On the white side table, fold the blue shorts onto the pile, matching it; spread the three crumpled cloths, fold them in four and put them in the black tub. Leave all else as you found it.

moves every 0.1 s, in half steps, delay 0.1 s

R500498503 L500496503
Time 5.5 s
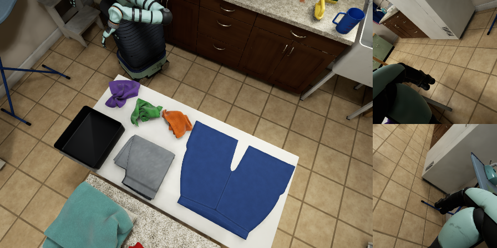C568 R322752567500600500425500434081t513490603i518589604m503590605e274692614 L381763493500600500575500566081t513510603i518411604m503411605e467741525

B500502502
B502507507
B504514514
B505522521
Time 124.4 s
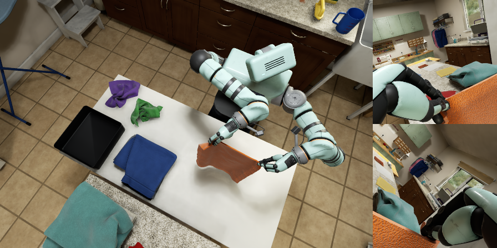C568 R530692307454584471429446455000t510540603i517534602m502545608e517671386 L572693288437577511555534576000t518462604i518456606m505474598e662723306

hold
hold
hold
hold
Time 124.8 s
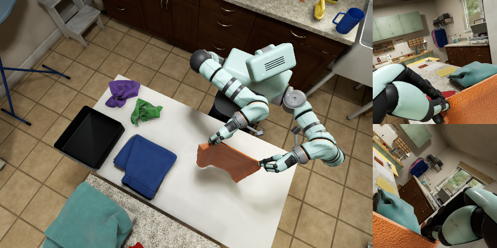C568 R530692307454584471429446455000t510540603i517534602m502545608e517671386 L572693288437577511555534576000t518462604i518456606m505474598e662723306

hold
hold
hold
hold
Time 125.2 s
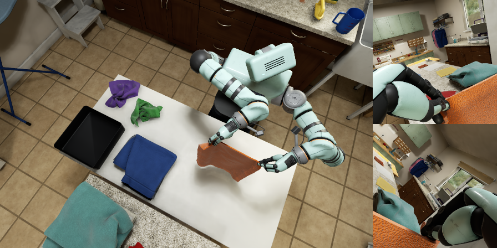C568 R530692307454584471429446455000t510540603i517534602m502545608e517671386 L572693288437577511555534576000t518462604i518456606m505474598e662723306

hold
hold
hold
hold
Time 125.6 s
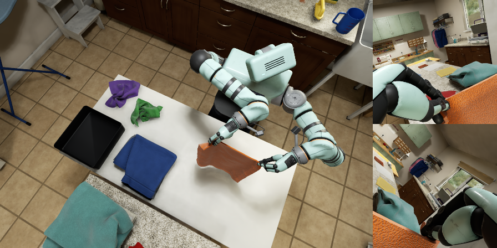C568 R530692307454584471429446455000t510540603i517534602m502545608e517671386 L572693288437577511555534576000t518462604i518456606m505474598e662723306

hold
hold
hold
hold
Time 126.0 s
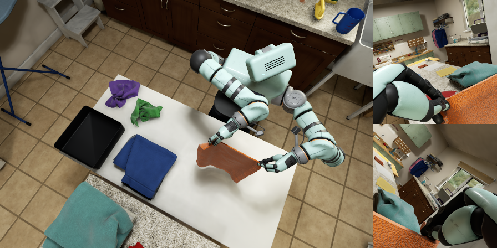C568 R530692307454584471429446455000t510540603i517534602m502545608e517671386 L572693288437577511555534576000t518462604i518456606m505474598e662723306

hold
hold
hold
hold
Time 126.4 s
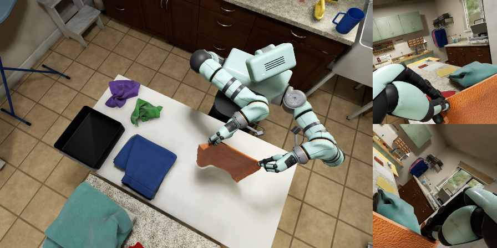C568 R530692307454584471429446455000t510540603i517534602m502545608e517671386 L572693288437577511555534576000t518462604i518456606m505474598e662723306

hold
hold
hold
R489498488498498501500 L489498488497500502500
R479500471497496502500 L478498469495500504500
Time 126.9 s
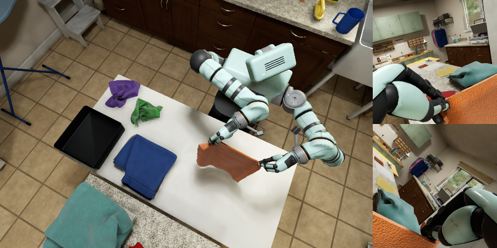C568 R529692305454584471430445455000t510540603i517534602m502545608e516672385 L572693287436576511555535576000t518462604i518456606m505474598e661723306

R472502458498496504500 L468500456492498503500
R468502452498494504500 L465500451491498504500
R465500449495494504500 L465500449490498507500
R462500448494494505500 L463498445489498508500
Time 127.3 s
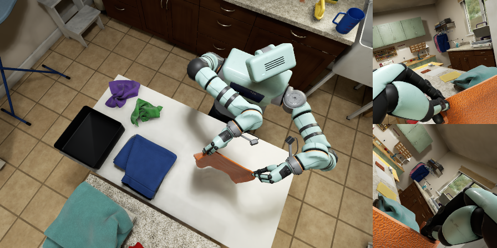C568 R522693294453582468433443453000t510540603i517534602m502545608e513678379 L564694275434575506554541574000t518462604i518456606m505474598e653726303

R463502445495492506500 L461498442487498507500
R461502442495492506500 L457500440487498507500
R459502440495492506500 L455500438487498507500
R459502440496492505500 L458500439487498507500
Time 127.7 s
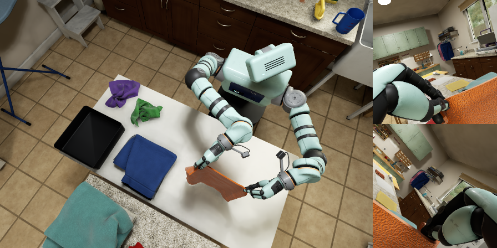C568 R514694280451579463437439452000t510540603i517534602m502545608e512686373 L555694261431572500551549570000t518462603i518455606m505474598e642728302

R462502441494492505500 L459500440489498508500
R465500444494492505500 L461498442489498508500
R465500449495494506500 L464498447489498505500
R469500453495494504500 L466496453489498505500
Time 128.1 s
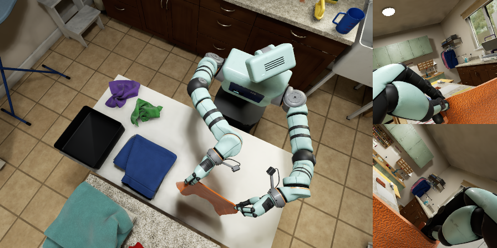C568 R505695265450576458442435450000t510540603i517534602m502545608e516693366 L546695246428569494548557566000t517462603i518455606m505474598e630727302

R473500460495494504500 L471496459492498506500
R477498468495494504500 L475496466494498505500
R487498485 L487496482495498504500
R496496501 L496496498
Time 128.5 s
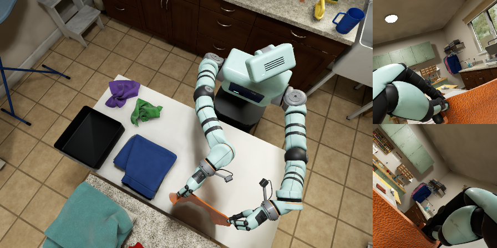C568 R501695259451575456444434450000t510540603i517534602m502545608e522698362 L541695239426566491547561564000t517462603i518455606m505474598e623724304

hold
R500496507498500501500
hold
hold
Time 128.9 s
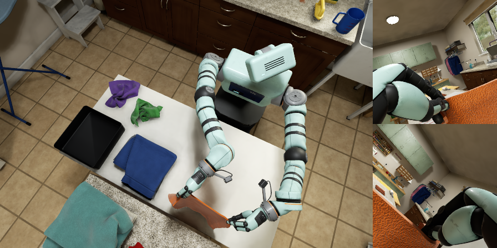C568 R501695259450574455445433450000t510540603i517534602m502545608e523698362 L541695239426566490546561564000t517462603i518455606m505474598e623724304

hold
hold
R500498510
R501498512 L500496507
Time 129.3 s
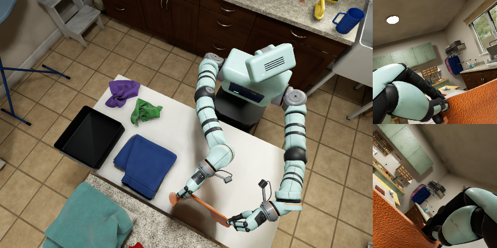C568 R501695259450574455445433450000t510540603i517534602m502545608e522698362 L541695239426566490546561564000t517462603i518455606m505474598e623724304

R500498510 L500496507
hold
hold
hold
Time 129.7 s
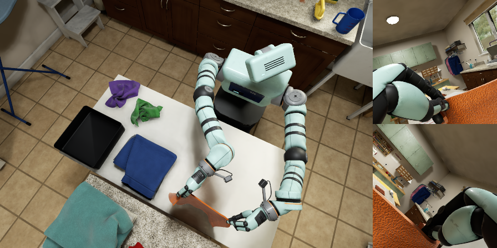C568 R501695259450574455445433450000t510540603i517534602m502545608e521698362 L541695239426566490546561564000t517462603i518455606m505474598e623724303

R506512518502498499500 L506510518
R511528532503496498500e446488521 L512526531500502497500
R512536541502494496500e438486527 L515536538502502496500
R514540544504494495500e446492524 L518540542502502496500
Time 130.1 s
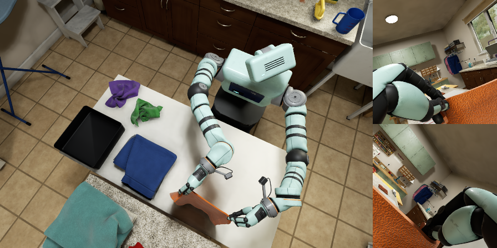C568 R503700264452575455445434448000t510540603i517534602m502545608e512695367 L544700244427567491547560564000t517462603i518455606m505474598e629731302

R518546546504494495500e452496522 L520546545504502495500
R521550549505492496500 L521550546504504495500
R522552551506492495500 L524552550504504495500
R523556552507492493500 L523556552505504494500
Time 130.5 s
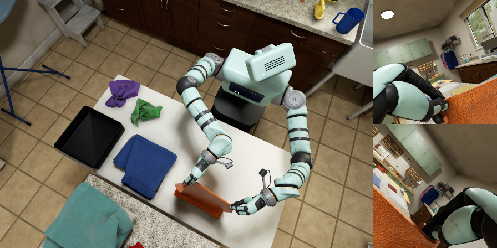C568 R508712273457578454447437443000t510540603i517534602m502545608e501694373 L548711254429570494550557565000t518461603i518455606m505474598e640741302

R524558554507492493500 L523558552505504494500
R523560555506492495500 L524560554505504494500
R524562557508490494500e473504517 L525562556505504494500
R525562558510490493500 L527562557507504493500e541544515
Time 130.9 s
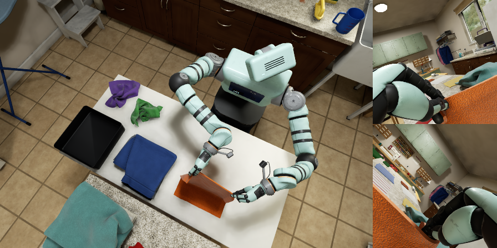C568 R514727286464582455449443436000t510540603i517534602m502545608e493694377 L554727266432573498554552566000t517461603i518455606m505474598e651750304

R525562558508490494500 L527560557507504493500
R524562557508488494500 L527562557506504491500
R524560557510488493500 L525562556506504491500
R524560557510490493500 L525560556504506492500
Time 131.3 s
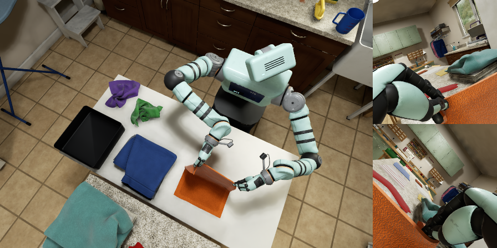C568 R519739297471585457452448429000t510540603i517534602m502545608e488696381 L559739277436576502558547567000t517460603i518454606m505474598e661758308

R524558554508490494500 L524558554504504492500
R523554552506490495500 L523556552507504493500
R522552551508490497500e491510501 L524552550505504494500
R521550546508492497500 L522550548504504492500
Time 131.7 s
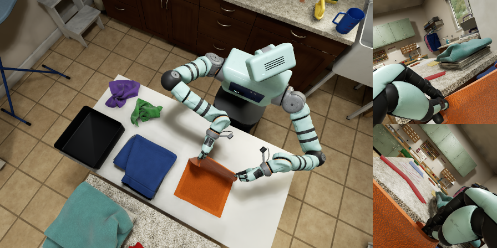C568 R524752308477588459456453423000t510540603i517534602m502545608e485699381 L565752288439579506562542567000t518460603i518454606m505474598e669764314

R520546545508492497500 L522546544504504492500
R518542542506492495500 L519542540504504495500
R515536538506494495500 L517536537504502495500
R513530532505494496500 L513530532504502495500e513518518
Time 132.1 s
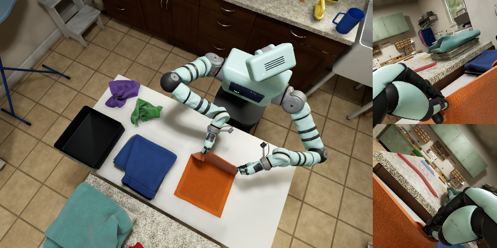C568 R529762317481591463459458419000t510541603i517534602m502545608e484702381 L569762297443581510565538566000t518460603i518454607m505474598e675767319

R507516520 L508516519
R501504509 L503504508
hold
hold
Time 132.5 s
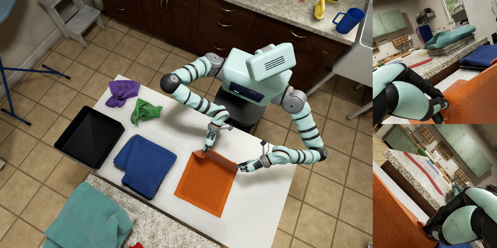C568 R530765319482591463460459418000t510541603i517534602m502545608e484703380 L570765299444582511566536566000t517458602i518453607m505474598e676769320

hold
hold
Lt502471480 B498500500
B489500501
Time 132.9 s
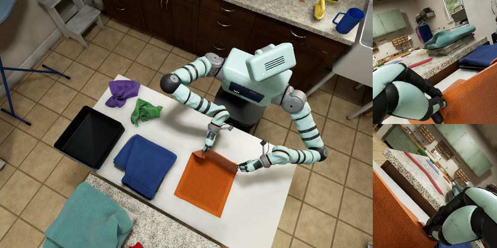C568 R530765319483591463460459418000t510541603i517534602m502545608e484703380 L570765299444582511566536566000t516458602i518452607m505474598e677769321

B474500503
B461500504
B455499504
B459499503
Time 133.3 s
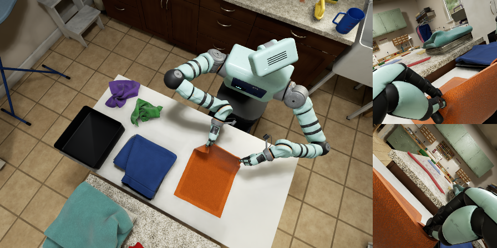C568 R539764335483591463461459418000t510541603i517534602m502545608e491702393 L580764316444582510565537567000t516457602i518452607m505474598e685769335

B470500503
B487500501
hold
hold
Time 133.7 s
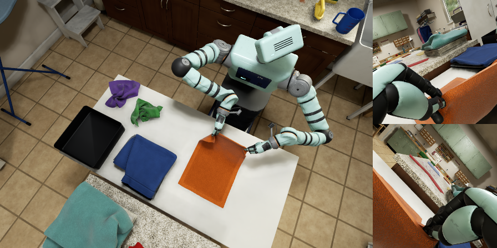C568 R541765339483591463461459417000t510541603i517534602m502545608e494703399 L582765320444582510565536567000t516457602i518452607m505474598e687769342

hold
hold
hold
hold
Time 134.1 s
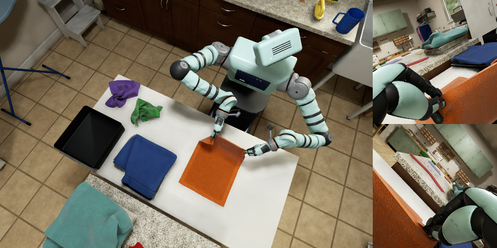C568 R541764339483591463461459417000t510541603i517534602m502545608e494702399 L582764320444582510565536567000t516457602i518452607m505474598e688769342

hold
hold
hold
R501496504
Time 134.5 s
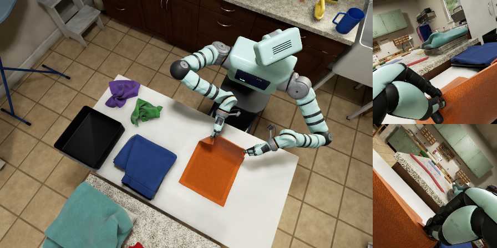C568 R541765338483591463461459417000t510541603i517534602m502545608e494703399 L582765319444582510565536567000t516457602i518452607m505474598e688769342

L501498504
R501510512502498499500 L501510509500502497500
R502528516506494498500 L502526516502502496500
R504540522508490497500 L504538522504504495500
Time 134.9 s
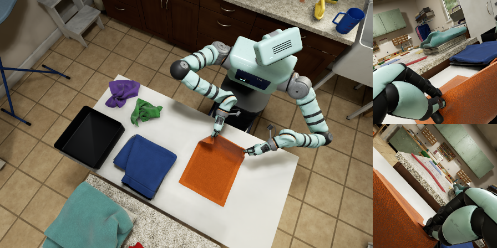C568 R542769341485592465463462415000t510541603i517534602m502545608e494704399 L582769321446583512566534567000t516457602i518452607m505474598e688770343

R504546526508490497500 L505546524504506492500
R506550528508490497500i497482488 L506550525503506490500
R508554529509488496500 L509554526504506492500
R510556527510486497500e486536498 L509556526506506491500
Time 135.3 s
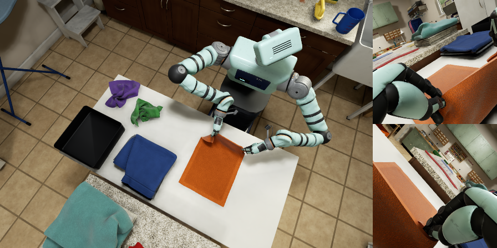C568 R543779346489595469469468411000t510541603i517534602m502545608e491712398 L584780326451585516571529565000t516457602i518452607m505474598e690774347

R509558526510486497500i497481487m503480488e490534497 L510556525505504489500
R508556524510486497500 L511552522505504489500
R509552523510486497500 L509550523505506489500
R508544521509488496500 L507544520504504492500
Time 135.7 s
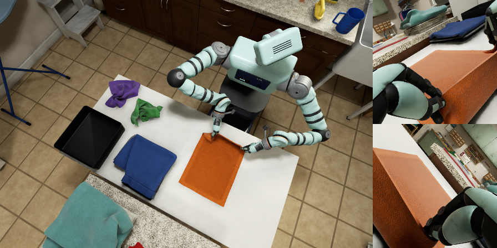C568 R545792351494597476478475406000t510541603i517534602m502545608e489720397 L586792331458588521575521563000t516456602i518451607m505474598e692777351

R506536518508490497500 L506534515503502493500e499516513
R503520510 L504520509501502494500e497510507
R501506504502498499500 L504506505i496533482e498504501
hold
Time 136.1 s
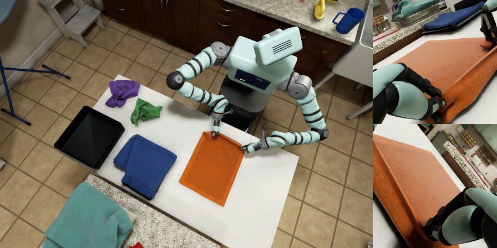C568 R546797353496598479481479404000t510541603i517534602m502545608e488723397 L587798333461589523576518562000t516456602i519451607m505474598e692779353

hold
hold
R503496515503492500500 L505494514499506498500
R509496526504484499500 L512494523498512497500
R512496533504480499500 L515496531499514496500
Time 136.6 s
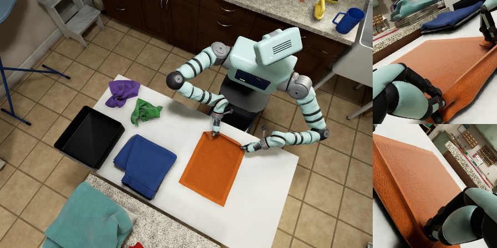C568 R547797355497598481485480403000t510541603i517534602m502545608e487723399 L588798335463590523578517560000t516456601i519451607m505474598e694778353

R513498538507478500500e489488515 L519496536498516494500
R511498536507478500500e491486514 L517494534498516494500
R511496532507480500500e489488515 L514494527499514496500
R506498518e496496508 L509496516
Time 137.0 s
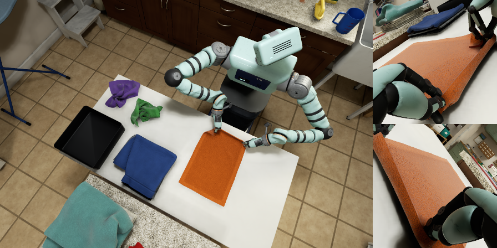C568 R550797362500599485501485401000t510541603i517534602m502545608e485721401 L591798342469591526585515550000t516456601i519451607m505474598e697774353

R500498507e498498504 L505496506499504498500
R498498504e500502503
Re495498504
hold
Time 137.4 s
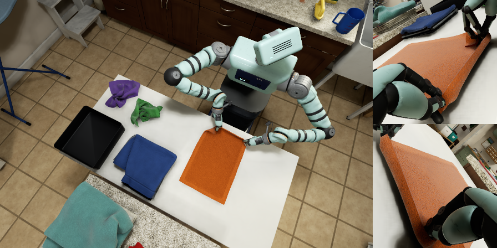C568 R551797363500599486503486401000t510541603i517534602m502545608e485721402 L592798343471592526587514548000t516456601i519451607m505474598e697774353

L500494500
Rt508531479i497482488m503481489 Lt502474481i496531484m500499500
R498496504502498499500t505517490i499494496m502492494 L501494502t500487492i497519492m499490505
R498496504503498500500t503487501i502519504m501514498 L504494502502500499500t497516503i499495499m498467509
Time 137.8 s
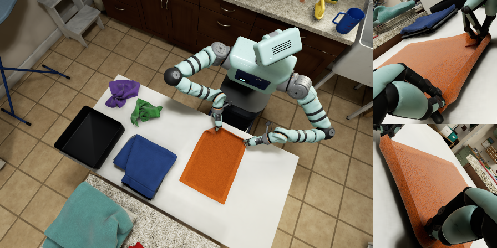C568 R551797363501599486504486401000t510541602i517534602m502545608e485720402 L592798343471592526587514548000t516456601i519451607m505473598e697774352

R498494504504498502500t503469503i503539504m501528498 L504492502t496537504i499476499m499454507
R498492504506498501500t502459503i501538502m501526498 L503490500t493541503i495474498m500463503
R498490501506498498500t503459500i499528500m501520498 L503490500500500497500t496536499i496474496m500480499
R497488500507498500500t501476498i498511498 L501488502500498497500t499516498i494483495m500487498
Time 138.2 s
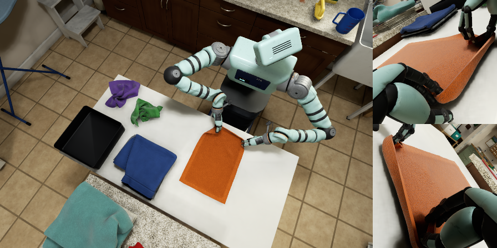C568 R550796364500600490505490401043t513514606i519569607m503570606e485717403 L593797343472592527587513548045t513488606i520429606m503431606e698772352

R494482499508498501500t500492499m500504500 L499480498499496496500t500505499m500491499
R492472499511500502500t501502500m500501500 L499470496499496491500m500493499
R489464495513500501500t501505501i500501500 L498462494499496491500m501496499
R487458492513498501500t499504500 L497458492499496491500t500499500i498502500
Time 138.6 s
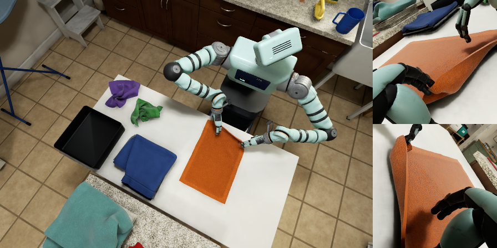C568 R549792363500600498506498400063t514500604i518575605m504576605e485710406 L593792342476593526586508550067t513498604i516416602m502421605e696767347

R486458491513498501500e506450523 L496458491499496491500i499504501m502500500
R486460491511500502500e508454519 L495460489499494491500i499506502
R485464489506510501500e508464514 L493464487496486491500i500507503m502501501
R483468487500518500500 L491466484492480489500i500508502m502501500
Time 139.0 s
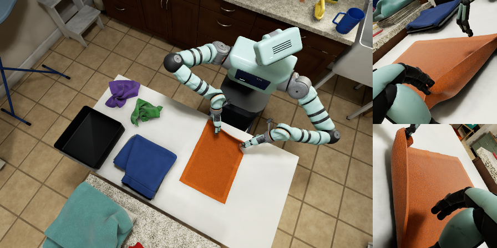C568 R545783360500600506504506400060t513503604i518576605m504576605e487700410 L592783339481596523583503556064t512497604i516418604m503423605e692759341

R480470482497522500500 L489468481492476489500i500508502m502501501
R478470479496522501500 L487468475492476489500i500507501
R475470476496522501500 L484470472492476489500i500506501
R474472474496524501500 L482470468492476489500
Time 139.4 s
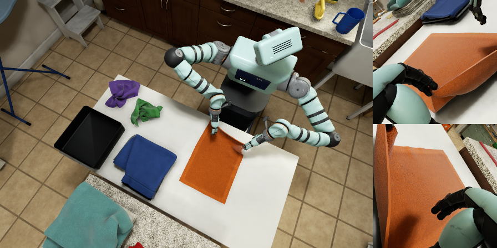C568 R541777355501600504487504401060t513503604i518576605m504576605e488696412 L589777333487598514572500570059t512497604i518424605m504425605e684752333

R472472471497524502500 L480472465492476489500i499505500
R471474467498522501500 L479472461490476490500i499504500
R467474462496522501500 L478472456490476490500i499503500m500497500
R465474459496524501500 L476474453492476489500
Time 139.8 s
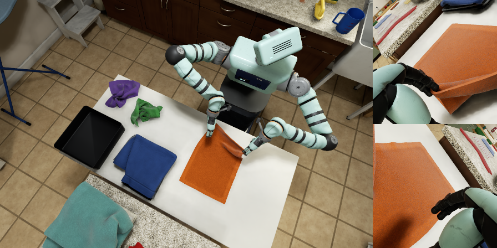C568 R534772347501600502470502405060t513503604i518576605m504576605e489693412 L585772323493600506557499582058t513497604i518426605m504425605e673745327

R462476458497524502500 L474474450492474489500i499501500e440480479
R465478461497520502500e512496489 L473476453490476490500
R480486475497512500500e509498491 L483486473493486493500
L495492494i500499500
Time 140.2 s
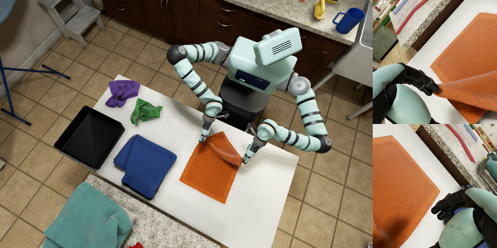C568 R527768339500600501457501410060t513503604i518576605m504576605e491692411 L580768314500600501544500590059t513497604i517427605m504423605e663741324

hold
Li500498500
hold
Lm500501499
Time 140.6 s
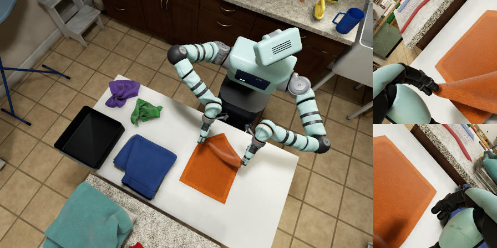C568 R527768339501600500456500410060t513503604i518576605m504576605e491692411 L580768313500600500544500590060t513497604i517426606m504422605e663741324

R500498500 L500498500i500498500
R500496497 L500500500
Lm500502500
hold
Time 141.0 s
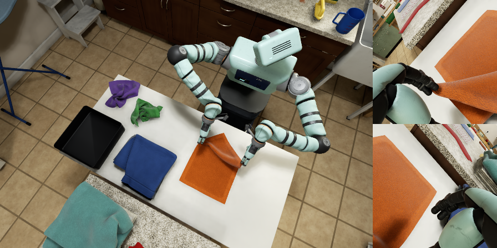C568 R527768338500600500457500410060t513503604i518576605m504576605e492692411 L580768313500600500544500590060t513497604i518425606m504423605e663741324

L501496502
hold
hold
hold
L507498513500508500500m500501501
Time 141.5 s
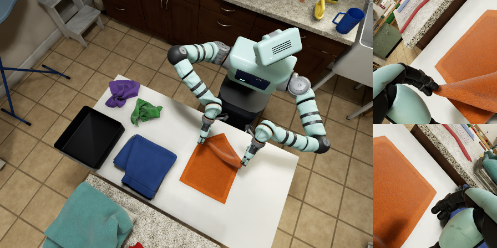C568 R527768338501600500457500410060t513503604i518576605m504576605e492692411 L580768313500600500544500590060t513497604i518424606m504424605e663741324

L512500521502516499500i500499499
R501498502 L518502524502522499500
L519502526502524499500
L521506529503526498500m500499500
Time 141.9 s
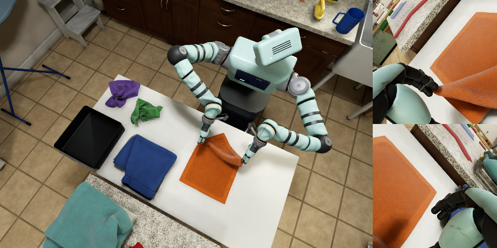C568 R527768338501600500457500410060t513503604i518576605m504576605e492692410 L583769317501600501555499584060t513497604i518424605m503425606e668743325

L522508531503528498500i500501500
L523512532503530498500
L525514534502532496500
L526516533502532496500
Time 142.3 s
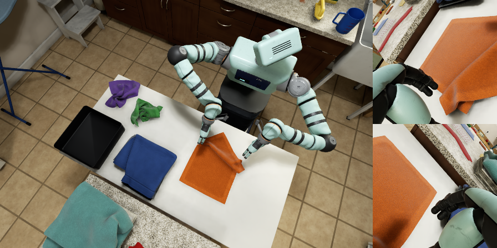C568 R527768338501600500457500410060t513503604i518576605m504576605e492692410 L588772323503600502572496570060t513497604i518424605m503424606e676746328

L526518533503532498500
L527518534503534498500
L527520534503534498500e532524521
L528524532502534496500e531526522
